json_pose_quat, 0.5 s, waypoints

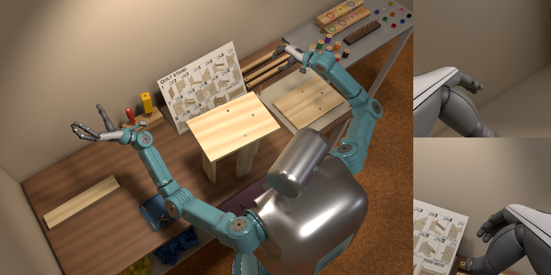R 601 -359 1140, 43 40 -81, 90 -18 39, 41, tips 15 18 125, 21 74 125, 4 74 125. L 690 461 1317, 80 21 57, 41 -88 -25, 96, tips 15 12 123, 21 -101 126, 4 -106 125. Base. Camera -157 521 2397, 43 -28 -86, -57 -82 -2
{"right": {"position": [0.601, -0.359, 1.140], "rotation": [0.003, -0.705, -0.640, -0.306], "gripper": 0.041, "thumb": [0.015, 0.018, 0.125], "index": [0.021, 0.074, 0.125], "middle": [0.004, 0.074, 0.125]}, "left": {"position": [0.690, 0.461, 1.317], "rotation": [0.244, -0.465, 0.011, -0.851], "gripper": 0.096, "thumb": [0.015, 0.012, 0.123], "index": [0.021, -0.101, 0.126], "middle": [0.004, -0.106, 0.125]}, "base": [0.000, 0.000, 0.000]}

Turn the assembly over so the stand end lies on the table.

{"right": {"position": [0.661, -0.343, 1.162], "rotation": [-0.245, -0.550, -0.706, -0.373], "gripper": 0.037, "thumb": [0.015, 0.020, 0.124], "index": [0.021, 0.073, 0.125], "middle": [0.004, 0.072, 0.126]}, "left": {"position": [0.670, 0.338, 1.386], "rotation": [0.207, -0.334, 0.265, -0.880], "index": [0.021, -0.105, 0.124]}}
